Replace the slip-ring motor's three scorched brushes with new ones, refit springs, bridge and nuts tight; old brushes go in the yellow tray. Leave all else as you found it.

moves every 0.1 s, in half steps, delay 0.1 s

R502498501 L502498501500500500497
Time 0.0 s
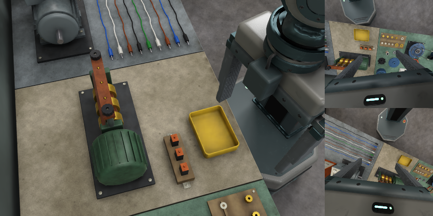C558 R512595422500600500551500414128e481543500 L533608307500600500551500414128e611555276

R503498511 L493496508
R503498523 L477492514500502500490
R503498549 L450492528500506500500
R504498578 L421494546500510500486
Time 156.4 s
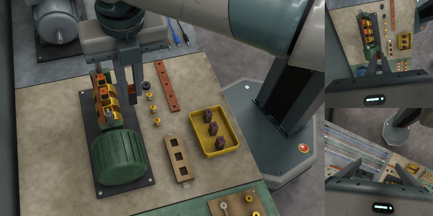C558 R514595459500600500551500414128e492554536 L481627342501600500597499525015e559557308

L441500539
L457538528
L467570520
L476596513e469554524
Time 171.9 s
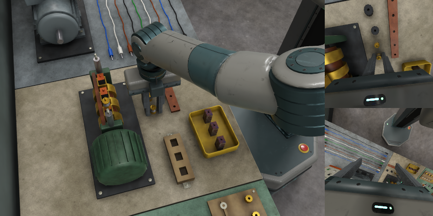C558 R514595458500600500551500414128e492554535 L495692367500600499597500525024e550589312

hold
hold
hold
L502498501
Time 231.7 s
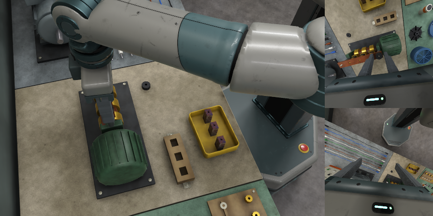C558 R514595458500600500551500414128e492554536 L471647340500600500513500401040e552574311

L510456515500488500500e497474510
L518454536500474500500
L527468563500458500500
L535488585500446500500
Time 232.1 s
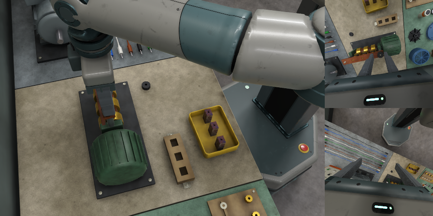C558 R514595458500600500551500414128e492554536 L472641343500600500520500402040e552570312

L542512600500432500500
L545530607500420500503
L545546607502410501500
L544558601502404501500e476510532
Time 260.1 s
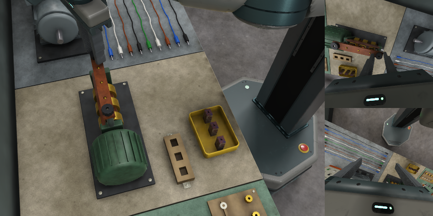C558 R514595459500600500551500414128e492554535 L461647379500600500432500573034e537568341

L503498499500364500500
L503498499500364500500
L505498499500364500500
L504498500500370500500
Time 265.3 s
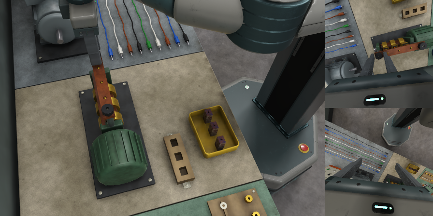C558 R514595459500600500551500414128e492554535 L461647379500600500525500403035e537577339

L504498500502372501500e495490509
L504498500502372501500
L503498499502372501500
L504498498500372500500
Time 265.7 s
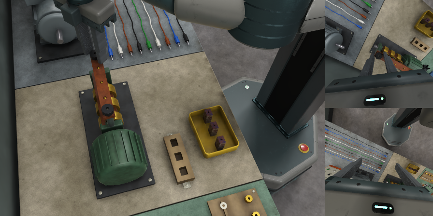C558 R514595458500600500551500414128e492554535 L461647379500600500585500448035e537575339

L503498499500370500500
L503498499500370500500
L504498500500370500500
L503498499499372502500
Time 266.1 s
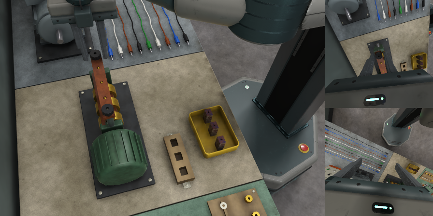C558 R514595459500600500551500414128e492554535 L461647379501600500597499524035e537574340

L503496499499372502500
L504498500500372500500
L505498499500370500500
L504498498500370500500
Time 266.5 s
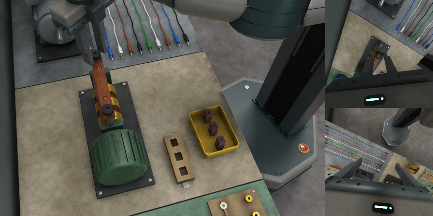C558 R514595459500600500551500414128e492554535 L461647379501600500553500585035e537572340

L503496499499372502500
L503496499501372503500e498486508
L503498499499372502500
L503498499500370500500
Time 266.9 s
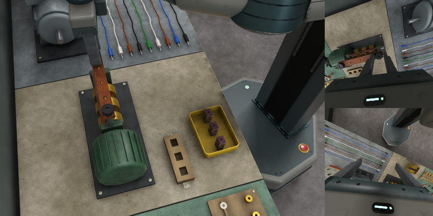C558 R514595458500600500551500414128e492554535 L461647379500600500468500595035e537569341

L504498500500370500500
L504496500502372501500
L504498498500372500500
L504498498500378500500
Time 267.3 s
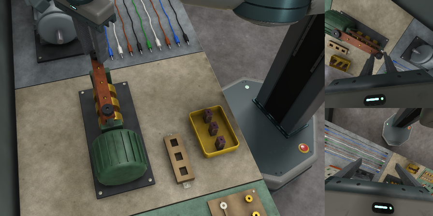C558 R514595459500600500551500414128e492554535 L461647379500600500410500544035e537567341

L503498499500414500500
hold
L504498500500486500500
L504498498500498500465
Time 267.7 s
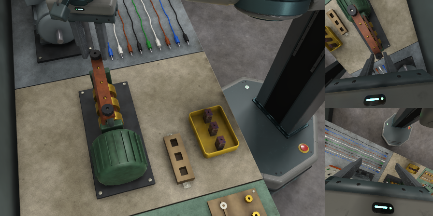C558 R514595459500600500551500414128e492554535 L461647379500600500400500508035e537566342

hold
hold
hold
L504498498500508500500
L504498498500546500500
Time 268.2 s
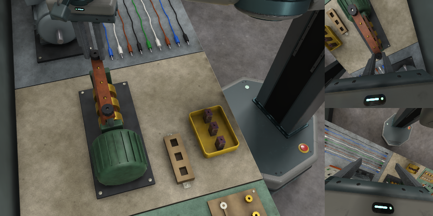C558 R514595459500600500551500414128e492553535 L461647379500600500400500509024e537566342

L504498498500588500500
L505498499500620500500
L505498499500632500500
L505498499500636500500
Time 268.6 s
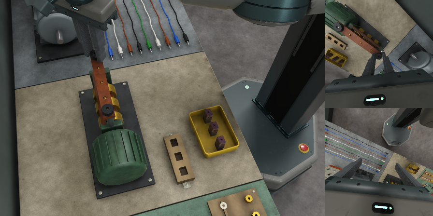C558 R514595459500600500551500414128e492553535 L461647379500600500424500565025e537568341

L505498499500636500500
L505498499500636500500
L505498499500636500500
L505498499500636500500
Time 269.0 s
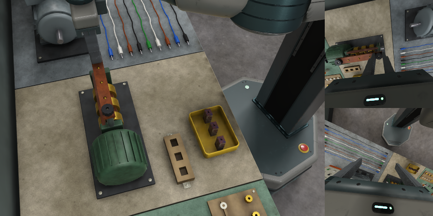C558 R514595459500600500551500414128e492553535 L461647379500600500497500600025e537571340

L505498499500636500500
L504498498500636500500
L504498498500636500500e498506508
L504498498499636502500
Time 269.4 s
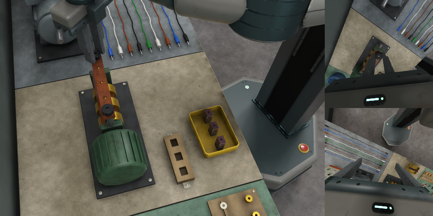C558 R514595459500600500551500414128e492553535 L461647379501600500564499577025e537573340

L504498498499636502500
L504498498499636502500
L504498498499632502500
L504498498499616502500
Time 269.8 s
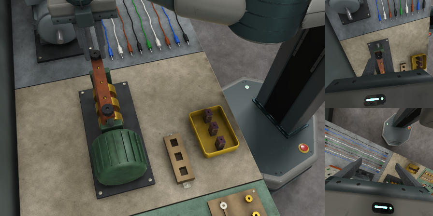C558 R514595459500600500551500414128e492554535 L461647379500600500600500506025e537573340

L504498498499596502500
L504498498500584500500
L504498498500578500500
L504498498500578500500
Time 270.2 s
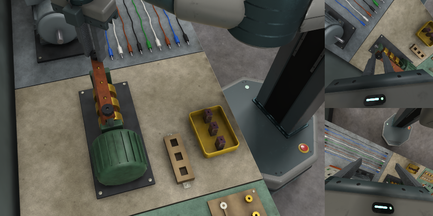C558 R514595459500600500551500414128e492554535 L461647379500600500586500449025e537575339

L504498498500578500500
L505498499500578500500
L507498500500578500500
L507498500500580500500
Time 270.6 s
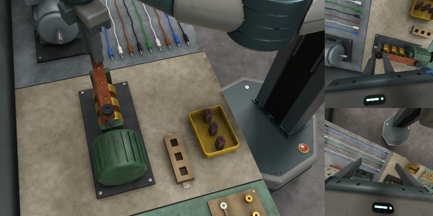C558 R514595459500600500551500414128e492554535 L461647379500600500550500414025e537576339

L507498500500580500500
L505498499500580500500
L504498498498574499500
L504498498498552499500
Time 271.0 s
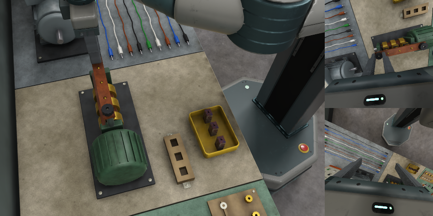C558 R514595459500600500551500414128e492554535 L461647379500600500506500400025e537577338

L504498498499528502500
L505498499499512502500
hold
hold
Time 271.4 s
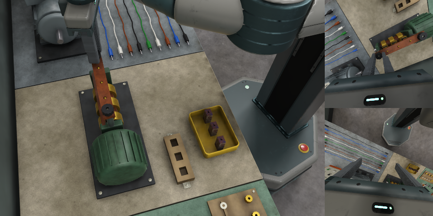C558 R514595459500600500551500414128e492554535 L461647379499600500495500400025e537577338

L505498499500502500515
hold
hold
hold
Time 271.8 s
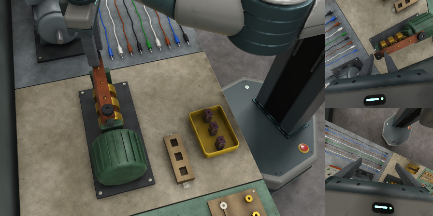C558 R514595458500600500551500414128e492554535 L461647379499600500494500400039e537577338

L502496501
L503482499
L504464500500494500509
L517434503500468500500
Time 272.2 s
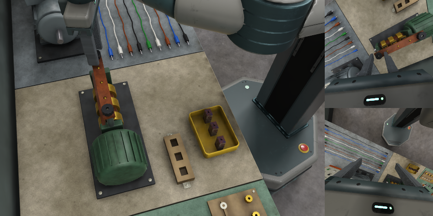C558 R514595459500600500551500414128e492554535 L461646379499600500494500400039e537577338

L533412508500436500514e511438493
L552408515500412500500e520424482
L568416523500400500509e526422476
L586436529501396498500
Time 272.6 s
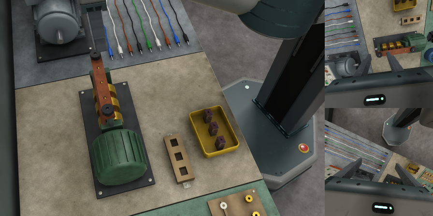C558 R514595458500600500551500414128e492554535 L466632381499600500532500405068e539567336

L593452531501398498500
L587474527501418498500
L569492521501442498500
L544502513501468498500
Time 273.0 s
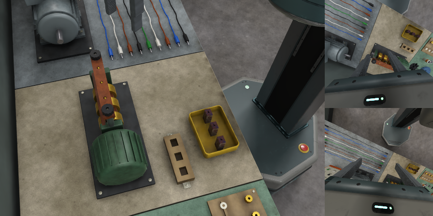C558 R514595458500600500551500414128e492554535 L482625386499600499580500439067e546555329

L522502506501486498503
hold
hold
hold
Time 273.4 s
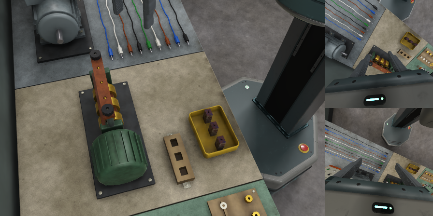C558 R514595458500600500551500414128e492554535 L484625387500600499583500445070e546554328

hold
hold
hold
hold
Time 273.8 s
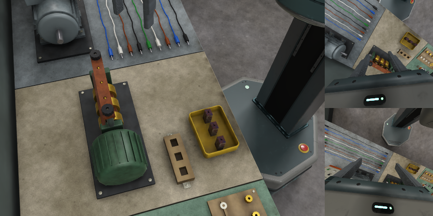C558 R514595458500600500551500414128e492554535 L485625387500600500583499444070e546554328

hold
hold
hold
hold
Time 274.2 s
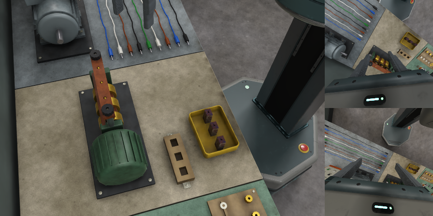C558 R514595458500600500551500414128e492554535 L485625387500600500583499444070e546554328

done
